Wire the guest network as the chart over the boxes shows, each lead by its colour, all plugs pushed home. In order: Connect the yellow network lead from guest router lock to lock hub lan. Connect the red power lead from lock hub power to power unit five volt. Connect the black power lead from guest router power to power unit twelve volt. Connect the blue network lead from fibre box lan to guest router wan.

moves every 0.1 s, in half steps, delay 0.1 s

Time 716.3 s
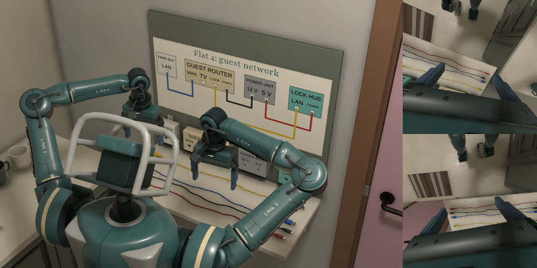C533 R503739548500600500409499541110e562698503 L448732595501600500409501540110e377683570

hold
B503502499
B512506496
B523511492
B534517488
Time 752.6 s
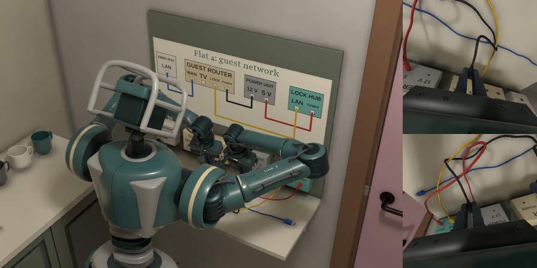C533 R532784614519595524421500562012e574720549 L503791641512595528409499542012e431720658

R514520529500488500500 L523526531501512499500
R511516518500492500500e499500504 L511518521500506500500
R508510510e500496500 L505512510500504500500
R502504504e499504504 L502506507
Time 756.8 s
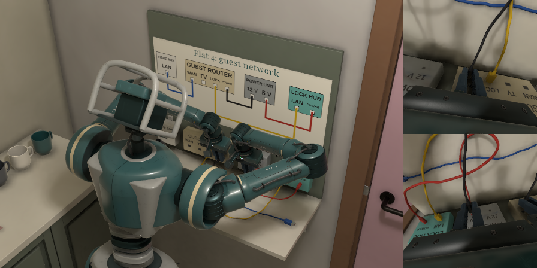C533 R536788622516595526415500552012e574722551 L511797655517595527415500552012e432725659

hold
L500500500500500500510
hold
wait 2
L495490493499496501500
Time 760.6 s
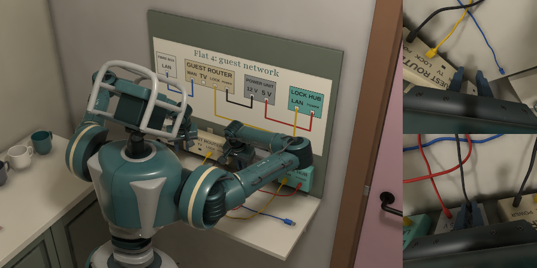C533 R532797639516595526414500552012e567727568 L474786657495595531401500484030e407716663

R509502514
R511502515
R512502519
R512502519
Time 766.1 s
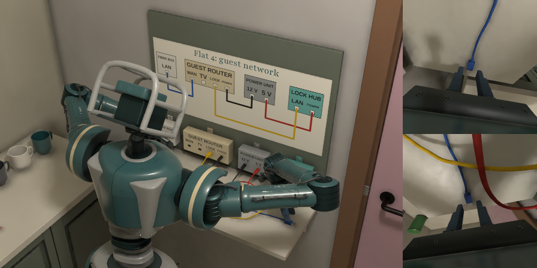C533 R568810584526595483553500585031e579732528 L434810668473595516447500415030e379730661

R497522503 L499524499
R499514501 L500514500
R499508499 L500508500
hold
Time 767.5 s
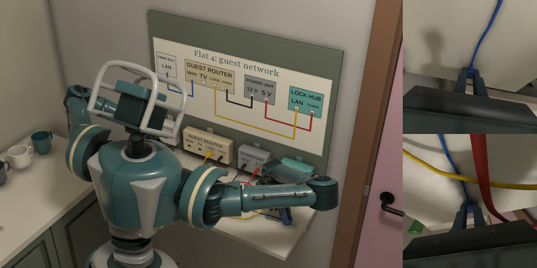C533 R568814584526595484554500584015e579734529 L434814668473595516448500415015e381730662

R483460501500482500500 L503460494499518499500
R462442509500474500500 L501444490500526500500
R440440516500468500500 L500440492501532501500
R420446522500464500500 L498446496500534500500
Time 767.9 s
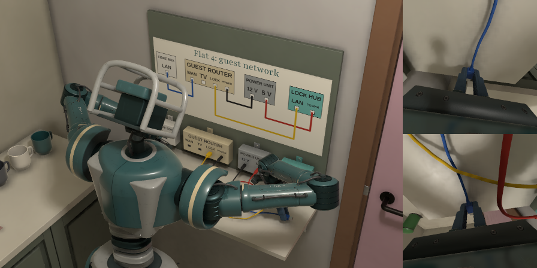C533 R563806585528595487543499590015e578731528 L434807667476595519438500421015e377728660

R408452527499464501500e492470563 L499454499500534500500
R405456530499464501500e488466573 L497456500499536501500
R404458532500464500500e481466580 L497456500499536501500
R402460530500466500500 L497458500500534500500
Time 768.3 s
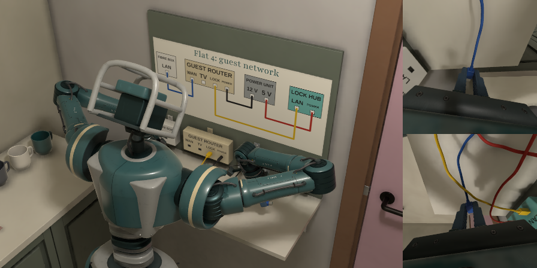C533 R544795590531595495517500599015e577725540 L434796666482595525419500441015e372724657

R403460533499466501500 L497462500500534500500
R404466540500466503500 L496468502500532500500e474490484
R403474547500468503500 L496474502500532500500e477492484
R405482554501472501500 L494482503500528500500
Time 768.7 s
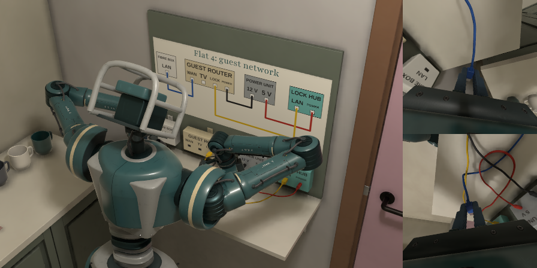C533 R523787597531595503490500600015e569718560 L433787666489595529407500464015e365722654

R407490558500474500500 L492490503500526500500
R411496562500474500500 L493494505500526500500
R413500564501476501500 L493498505500524500500
R413500567501476501500e424500566 L493500505500522500500
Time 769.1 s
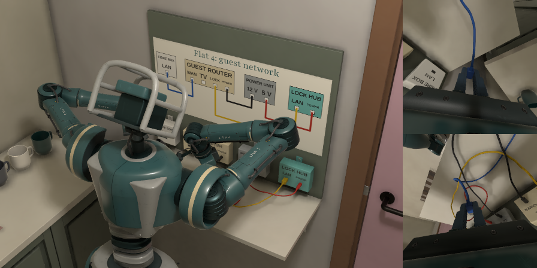C533 R501784612530595510468500595015e551717584 L431784667496595531401500487015e359723650

R413500567501476501500e424500558 L492500506500522500500
R413500567501476501500e425504550 L492500506500524500500
R416502569501476501500 L493500505500524500500
R423504576500474500500 L496500510500526500500
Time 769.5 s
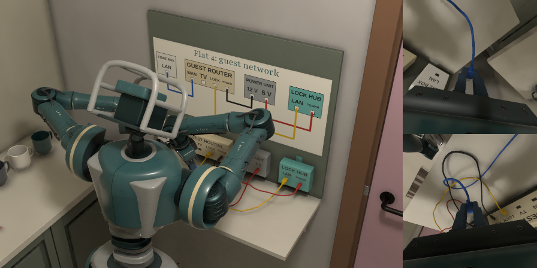C533 R484784625528595514453500588015e538717593 L430784668501595531400500502015e355725647

R436508585500470500500 L501500517500528500500
R459516595501468501500 L508500524500532500500
R482522603501466501500 L516498530500534500500
R501526606501464501500 L522498536500534500500
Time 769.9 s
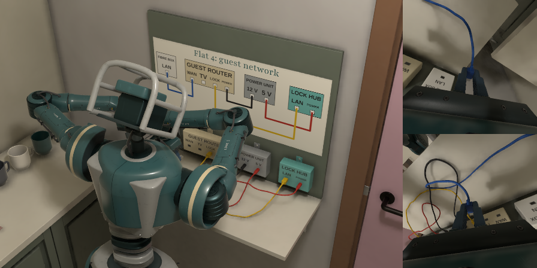C533 R470786643524595519435501576015e523721601 L430784671508595530403500524015e352727645

R514528601503466500500 L523502537500532500500
R520530583503474500500 L522510536500526500500
R520530558501480499500 L520518532500520500500
R519526536501488499500 L517520523500512500500
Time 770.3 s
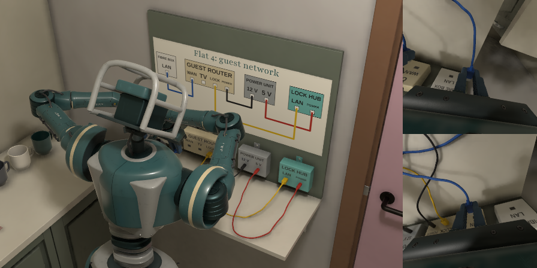C533 R471793665518595525418500557015e516729603 L435786680515595527412500547015e355727648

R514518521500492500500 L511516515501508499500
R511510512 L506510508e507494504
R506506505 L503506506
R503504503 L502502504500500500500
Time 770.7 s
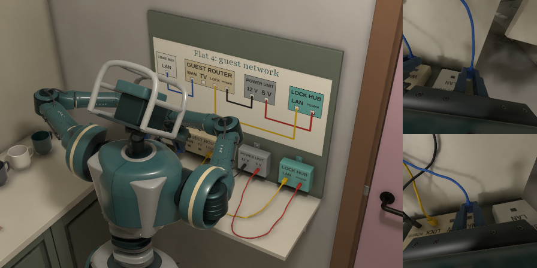C533 R473796669516595526415500553015e516731604 L437789683516595527415500552015e357726649

hold
hold
hold
R503500500503500500500
R507500501
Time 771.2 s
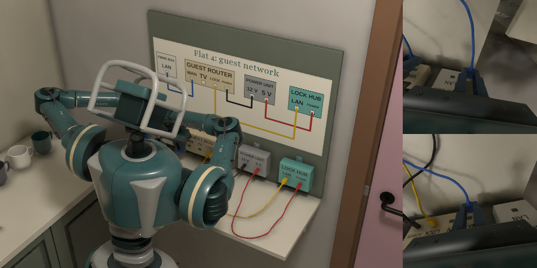C533 R473797670516595526415500553015e516731604 L438789684516595527415500552015e357726649

R510500501
R511502499
R513502501501498499500
R510500504
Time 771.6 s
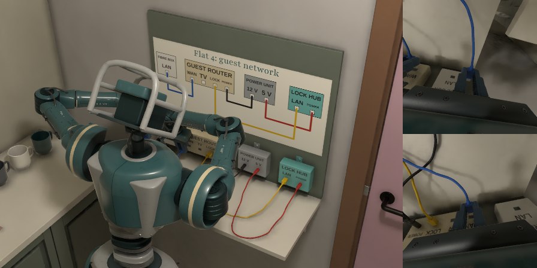C533 R476797670517595527415500553015e519731603 L438789684516595527415500552015e357726649

R507500507500500500500
R506500508
R505500510
R505500510
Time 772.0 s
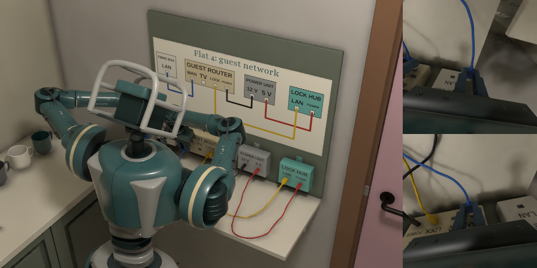C533 R477797671517595528415500552015e519731603 L438789684516595527415500552015e357726649

R506500508
R508500510 L500500500
R508502512
R509502514
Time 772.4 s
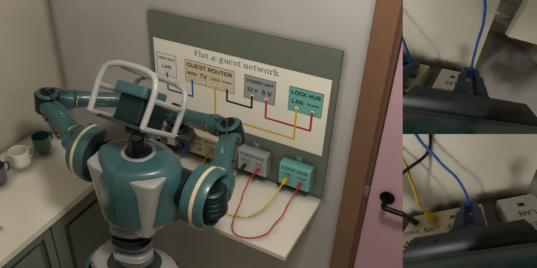C533 R478797673516595527415500552015e518732603 L438789683516595527415500552015e357726649

R509502514
R511502518
R512502519
R512502519
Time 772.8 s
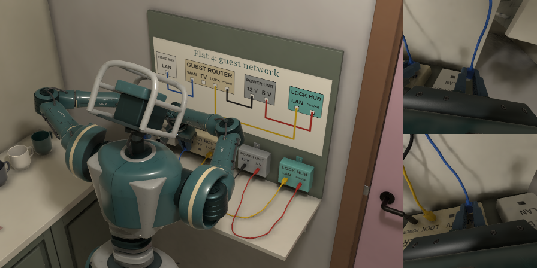C533 R479797673516595526415500552015e517732604 L437789683516595527415500552015e357726649

hold
R508502510
R505502507
R501502501
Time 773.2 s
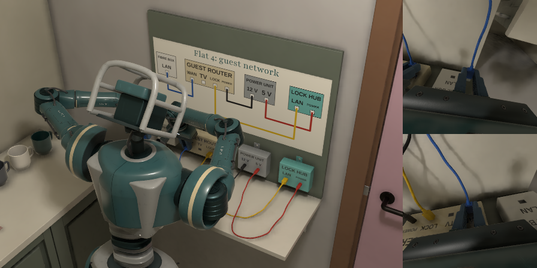C533 R479797674516595527415500552015e517732604 L437789683516595527415500552015e357726649

R500502497
hold
hold
R498502496500500500510
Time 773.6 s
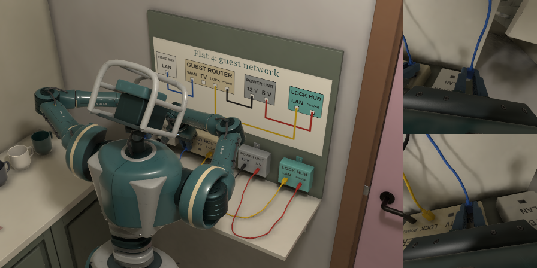C533 R479797674517595528415500552015e518732603 L438789684516595527415500552015e357726649

hold
R500500500
hold
R497496497
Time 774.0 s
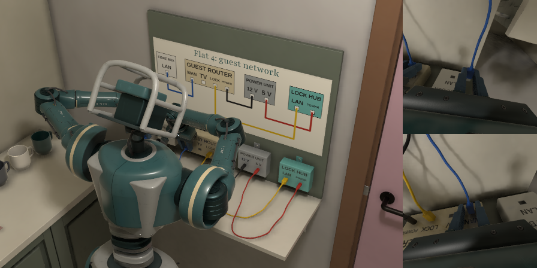C533 R479797674517594528415500552025e518732603 L438789684516595527415500552015e357726649

R494480489
R493464478 L504500498
R505454459 L517504494
R518454441499500501520 L532508489
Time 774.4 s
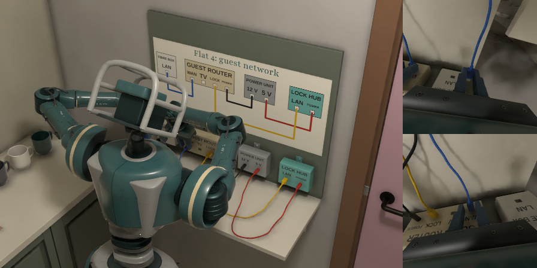C533 R478793671517594528415500552025e519729603 L438789684516595527415500552015e357726649

R536462430 L547512483
R547472424 L554518482
R551476422 L546522493
R550476421 L534524507
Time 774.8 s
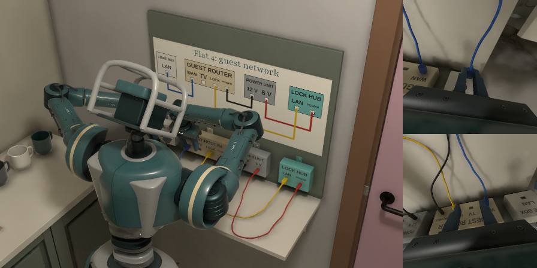C533 R486784655516595528415499552045e538720594 L448793680516595527415500552015e368724656

R549476423497500500500 L519522512
R551476422 L509516511
R551478422 L503510508
R549478425
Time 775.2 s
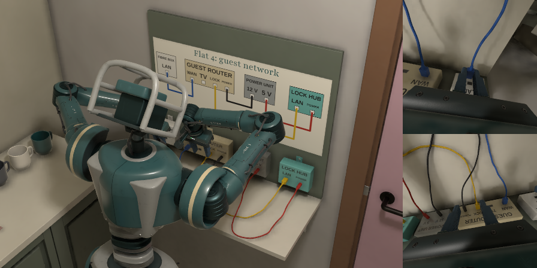C533 R495779640516595528414499552045e549716585 L452796682516595526414500552015e372725657

R541482437
R532486453 L500500500
R520490469497500500500
R510494482
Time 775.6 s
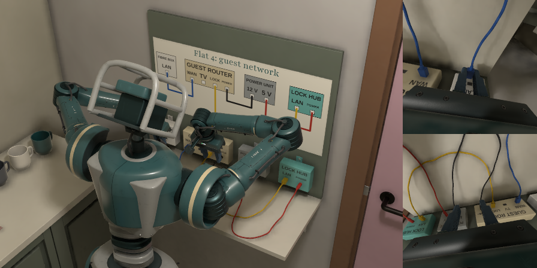C533 R505775625516595528414499552045e560713572 L452797683516595527415500552015e372725658

R505498491
hold
hold
hold
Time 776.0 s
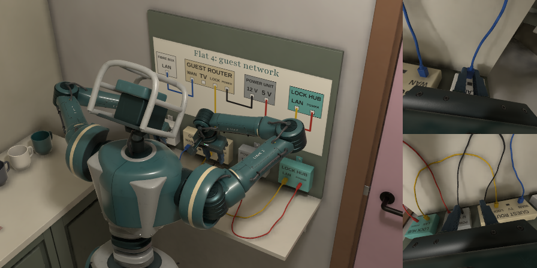C533 R506774623516595527414500552045e561713572 L452797683516595527415500552015e372725658

L500500503
L498500509500502500500
L496500510
L496500510
L496498510
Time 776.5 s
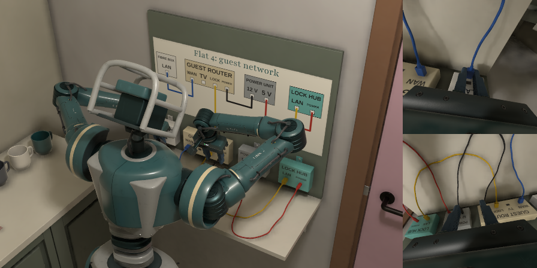C533 R506774623516595527414500552045e561713572 L452797685517595526415500553015e371725658

L499498510
L505500510
L506502508
L506500508
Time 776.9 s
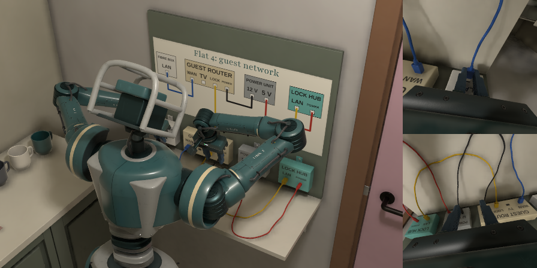C533 R506774623516595527414500552045e561713572 L452797687517595526415500553015e372725658

L506500508e509492502
L506500508
L506500511
L509500514
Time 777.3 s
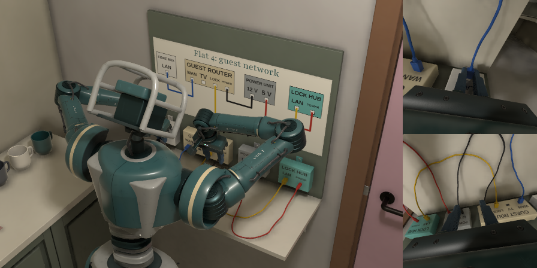C533 R506774623516595527414500552045e561713572 L453797688516595526415500553015e374724658

L509500514
L509500514503500500500
L511500518
L512500519
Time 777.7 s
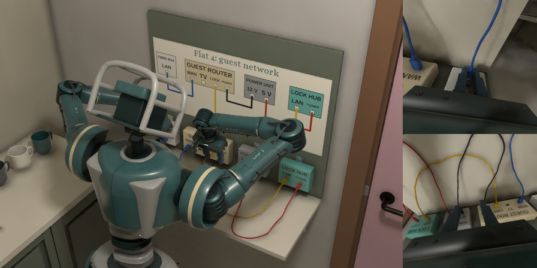C533 R505774623516595527414500552045e561713572 L454797689515595526415500552015e375724659

hold
hold
L506500508
L502500504
L500500500
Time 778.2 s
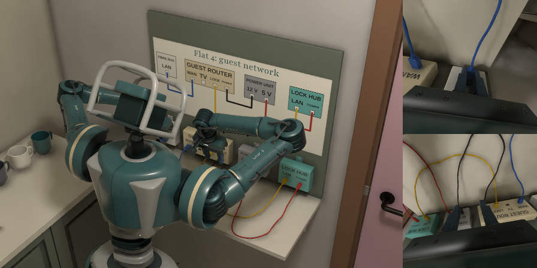C533 R506774623516595527414500552045e561713572 L454797690515595526415499552015e376724659

L500500497
L498500496
hold
R500500500
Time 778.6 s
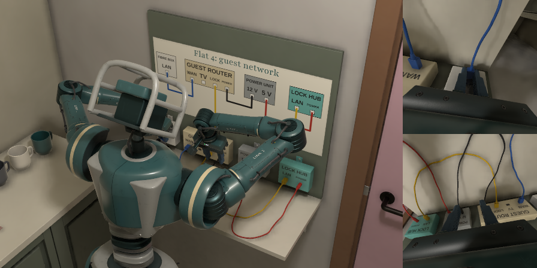C533 R506774624516595527414500552045e561713572 L454797690516595527415500553015e375724659

hold
L500500500500500500500
hold
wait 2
L499500499500500500510
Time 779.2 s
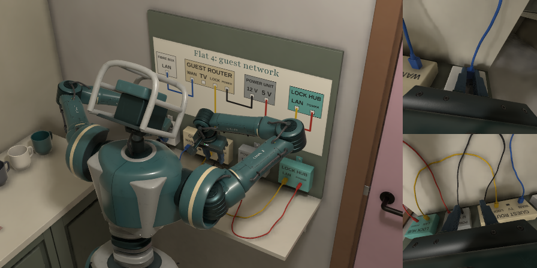C533 R506774624516595527414500552045e561713572 L454797690517595527415500553015e375724659

hold
hold
hold
L500498500
L495482490
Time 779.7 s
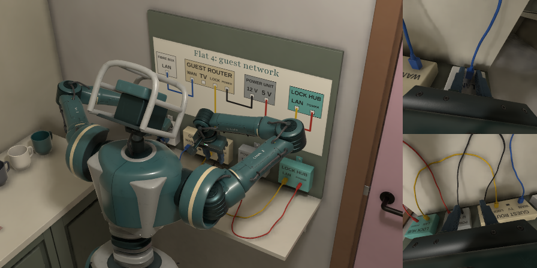C533 R506774624516595527414500552045e561713572 L454797690516595527415500553025e374724659

L486464477
L475448459
L467438444499500501520
L463440431
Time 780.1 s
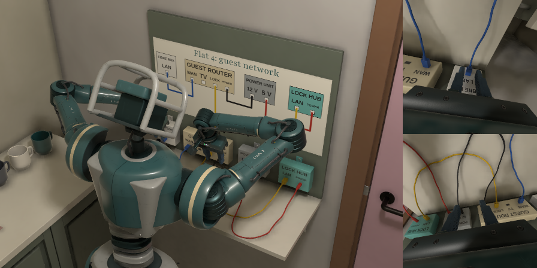C533 R506774624516595527414500552045e561713572 L449786681516595527415500553025e367722655

L461446427497500500500
L464456435
L473466449
L483478465
